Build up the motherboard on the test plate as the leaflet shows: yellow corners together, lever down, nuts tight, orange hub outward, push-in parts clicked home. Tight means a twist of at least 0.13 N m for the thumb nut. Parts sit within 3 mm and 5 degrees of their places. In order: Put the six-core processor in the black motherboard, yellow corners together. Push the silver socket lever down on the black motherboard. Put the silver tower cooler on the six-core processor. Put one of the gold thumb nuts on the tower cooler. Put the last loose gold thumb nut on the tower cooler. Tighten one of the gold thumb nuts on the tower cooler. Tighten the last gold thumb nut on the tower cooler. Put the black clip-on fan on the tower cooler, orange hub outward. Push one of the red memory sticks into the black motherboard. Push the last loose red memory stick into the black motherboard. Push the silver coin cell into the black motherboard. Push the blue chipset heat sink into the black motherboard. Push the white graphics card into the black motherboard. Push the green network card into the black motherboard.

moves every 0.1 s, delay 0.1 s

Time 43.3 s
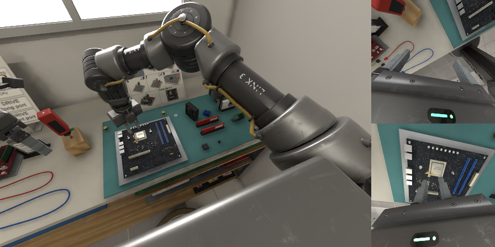C550 R445618339500600501558499581013e504526331 L397582300500600500591500459110e369497247 E480551

R495501489500454500500
R495502489500454500500
R495503490500454500500
R496505491500456500500e494498494
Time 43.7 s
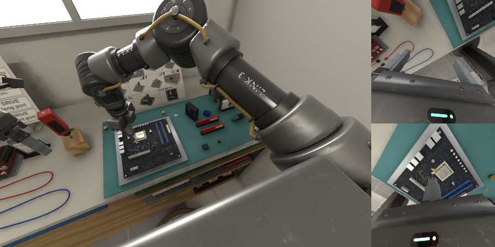C550 R443618335500600500499500600000e501523327 L397582300500600500591500459110e369497247 E480551

R497511492500469500500e495508499
R497516494500484500500e496517503
R498513497500494500500
hold
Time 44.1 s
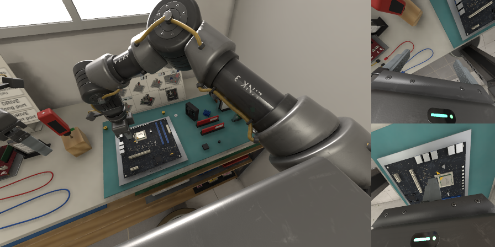C550 R442623332500600500462500593000e499527327 L397582300500600500591500459110e369497247 E480551

R500500500
hold
hold
R506500502500501500500
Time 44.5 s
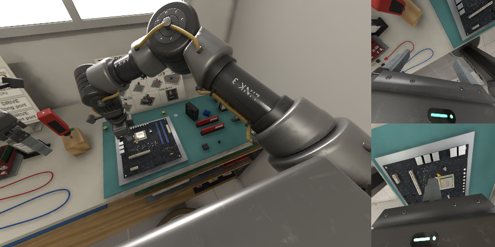C550 R442623332500600500461500592000e499527327 L397582300500600500591500459110e369497247 E480551

R511500504
R517502506
R519505507
R520509508
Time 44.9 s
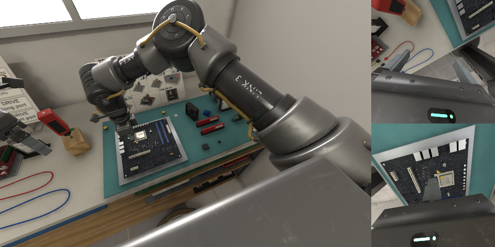C550 R446624333500600500462500593000e504526331 L397582300500600500591500459110e369497247 E480551

R518512507
R515515506
R512517505
R508516503
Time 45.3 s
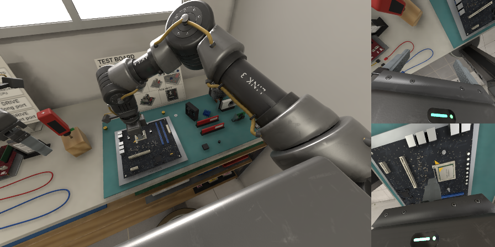C550 R453629336500600500462500593000e508529335 L397582300500600500591500459110e369497246 E480551

R505514501
R503511501
R502507501
R501504501
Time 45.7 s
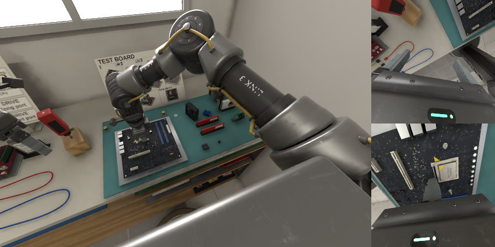C550 R455634337500600500462500593000e508532337 L397582300500600500591500459110e369497246 E480551

hold
hold
hold
R500492499
R501484500
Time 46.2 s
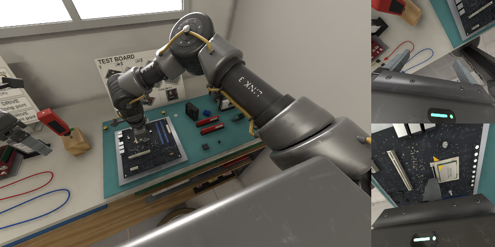C550 R455635337500600500462500593000e508532337 L397582300500600500591500459110e369497247 E480551

R509477507
R519475515500501500540
R535478527499501500540
R547485537499501500540
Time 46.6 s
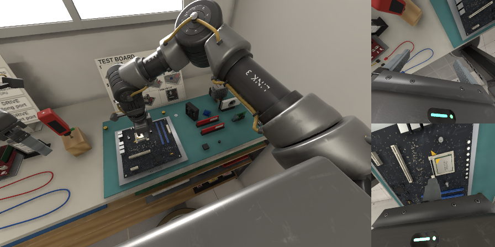C550 R460626341500600501463499593007e517525340 L397582300500600500591499459110e369497247 E480551

R555489543500501500540
R556490544500501500533
R556490543
R555490543500501500500
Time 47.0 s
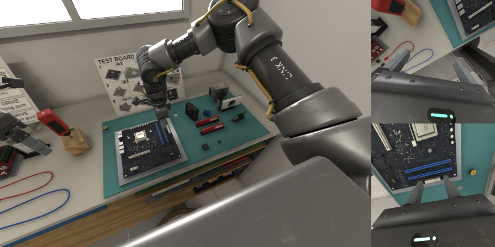C550 R480621357500600500464500593062e537521347 L397582300500600500591500459110e368497246 E480551

R555490543e547499510
R555490544500501499500e547505509
R555490544e543507507
R555491543500502500500e538508505
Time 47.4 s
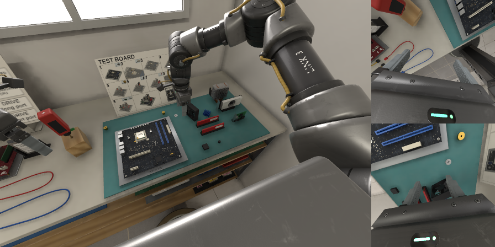C550 R502617375500600500465500594062e555521350 L397582300500600500591500459110e368497247 E480551

R555490543e534507503
R555490543
R555490543500501499500
R555490544
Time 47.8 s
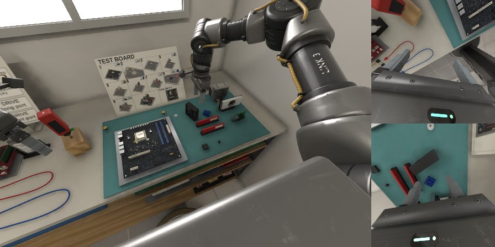C550 R524613392499600500466500594062e567523351 L397582300500600500591500459110e368497246 E480551

R554490543
R553490542501501500500
R545492536
R535494528
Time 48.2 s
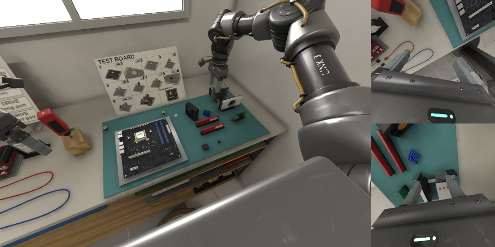C550 R545609409499600499468500595062e567525352 L397582300500600500591500459110e369497246 E480551

R518496515
R506498506500501499500
hold
hold
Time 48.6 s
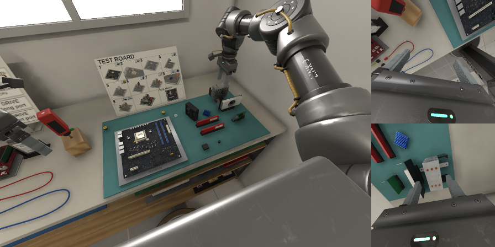C550 R552608415500600499468501595062e564527352 L397582300500600500591500459110e369497246 E480551

hold
hold
R501509501501500500500
R500518501
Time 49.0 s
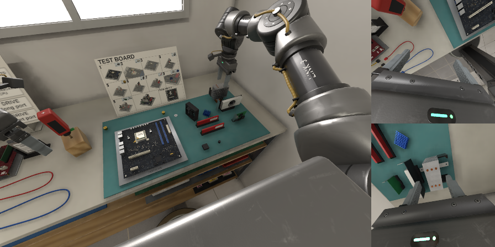C550 R552608415500600500469500595062e564528352 L397582300500600500591500459110e368497246 E480551

R500526501
R500527501
R500521500
R500511500e503511502
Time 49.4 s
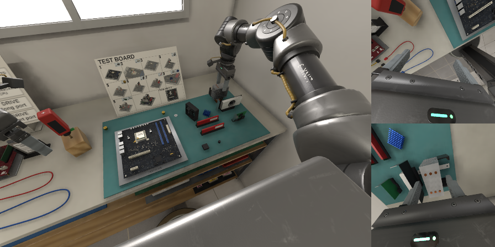C550 R552618415500600500469500595062e565534354 L397582300500600500591500459110e369497246 E480551

hold
hold
hold
R500501500500500500472
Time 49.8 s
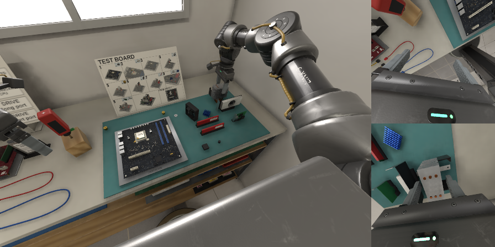C550 R552620415500600501469500595062e566535354 L397582300500600500591500459110e369497247 E480551

hold
hold
hold
hold
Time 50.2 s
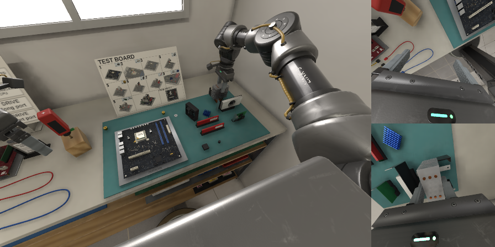C550 R552620415500600500469500595040e565535354 L397582300500600500591500459110e369497246 E480551

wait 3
R500490499
R500479499
R499465499
R495457496500501500500
R483452489500505500500
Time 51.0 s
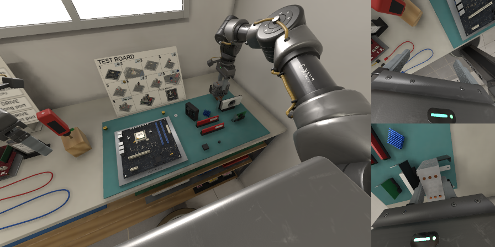C550 R552611415500600500469500595040e565528352 L397582300500600500591500459110e368497246 E480551

R470454480500510500500
R458467471500517500500
R450481465500522500500e501480493
R446493463499524500500e495486494
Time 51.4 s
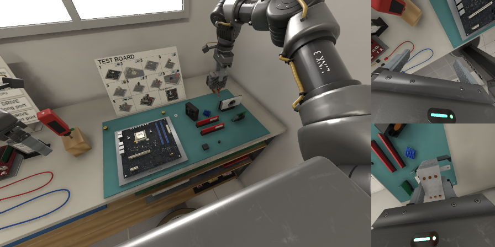C550 R540596406500600501485499599040e565518349 L397582300500600500591500459110e369497247 E480551

R444498462499524501500e488488496
R444500462500523501500e485493498
R444500462500523501500e480492497
R444500462500523500500e474495497
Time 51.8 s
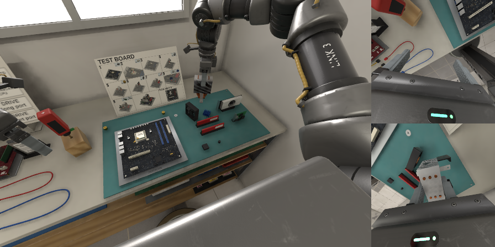C550 R518596391500600501518499598040e560514348 L397582300500600500591500459110e369497246 E480551

R444500462500523500500e468494495
R444501462500522500500e465495494
R445500462499522501500e463496493
R445500462499523501500e460495490
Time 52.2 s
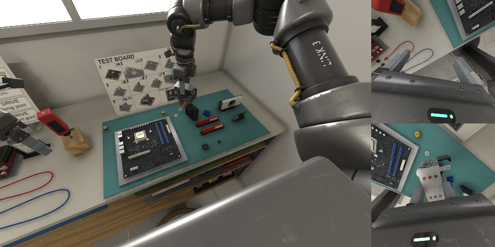C550 R496596377501600501547499588040e546512345 L397582300500600500591500459110e369497246 E480551

R445500462500523501500e458498489
R445500462500523500500e455502488
R444500462500523500500e453501484
R445500463500523500500e452501480
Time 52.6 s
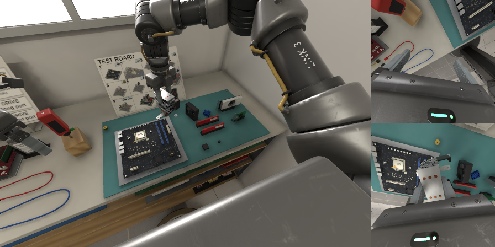C550 R474597362500600500572500569040e528512340 L397582300500600500591500459110e369497247 E480551

R446501463500522500500e452505478
R449509465500521501500e454513480
R456518470500519501500e460520484
R472524480500512500500
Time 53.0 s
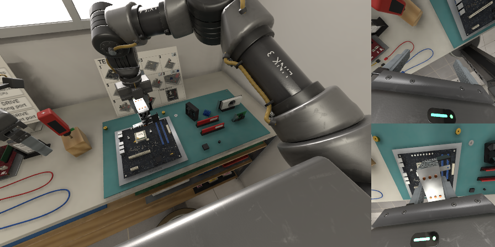C550 R453599347500600500589500545040e510517333 L397582300500600500591500459110e369497247 E480551

R487524491500505500500
R498515498
hold
hold
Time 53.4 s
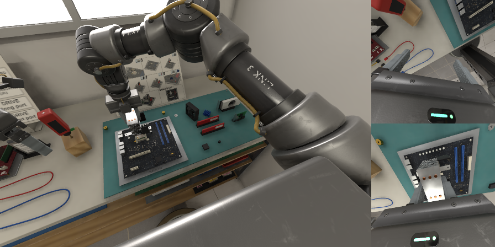C550 R447608343500600500593500538040e507522332 L397582300500600500591499459110e369497246 E480551

hold
hold
R500499500
hold
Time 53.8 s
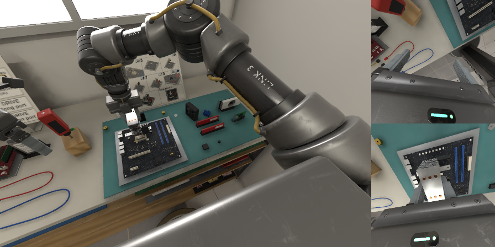C550 R447607344500600500592500538040e507522332 L397582300500600500591500459110e369497247 E480551

hold
hold
hold
hold
R500501500
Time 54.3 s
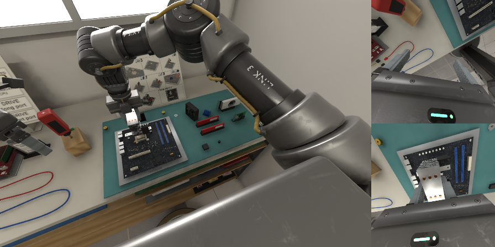C550 R447607344500600500592500538040e507522332 L397582300500600500591500459110e369497246 E480551

R501503500
R501504500
R501504500
R500504499
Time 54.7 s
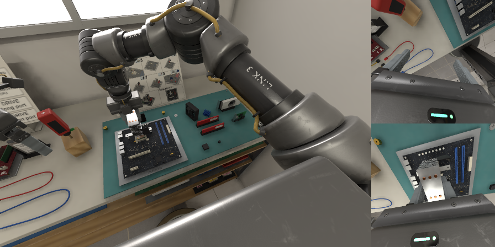C550 R447609344500600500592500538040e507523332 L397582300500600500591500459110e369497246 E480551

R500505499
R500505499
R501505500
R501504500
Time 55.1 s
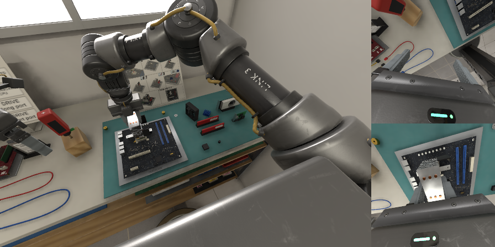C550 R447612343500600500592500538040e506525333 L397582300500600500591500459110e369497246 E480551

R501504500
R500504500
R500503500
hold
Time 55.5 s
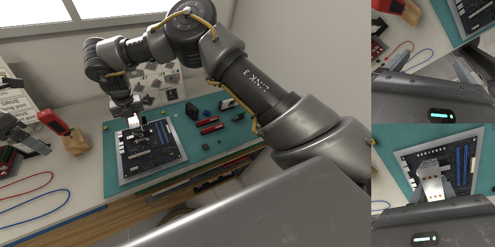C550 R447613344500600500592500538040e506526333 L397582300500600500591500459110e369497247 E480551

hold
hold
R500499500
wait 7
R500500500500500500516
hold
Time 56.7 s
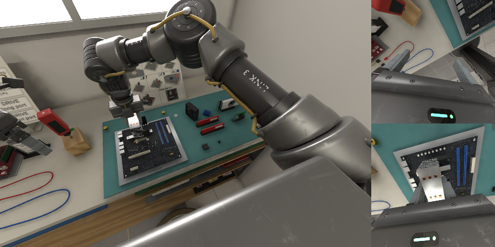C550 R447613344500600500592500538040e506526333 L397582300500600500591500459110e369497246 E480551

hold
hold
hold
hold
hold
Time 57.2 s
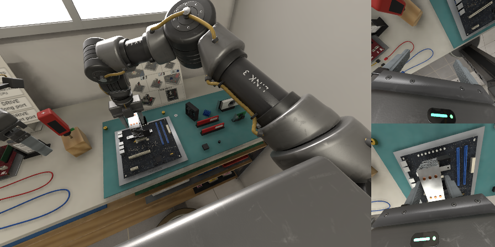C550 R447613344500600500592500538056e506526333 L397582300500600500591500459110e369497247 E480551

hold
R500491500 L500482501
R500482500 L501463503500500500460
R500475500 L503447514500499500460e524470496
R502476500500501500500 L504448526502496500460e534466504
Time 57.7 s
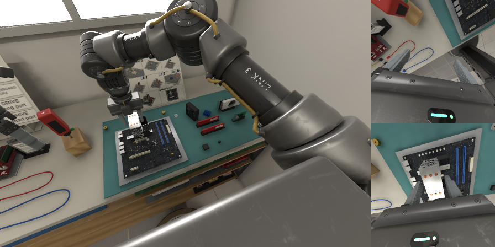C550 R447608344500600500592500538056e507522332 L397570302501600500591499459102e373491245 E480551

R504478503500507500500e503484496 L505468546507483498460e525482515
R507481509498515500500e505485497 L505495560513470497460e509504524
R509490515496527499500e508493503 L503521566514466497463e498524535
R512500519495538499480e511502509 L501535565514468499500
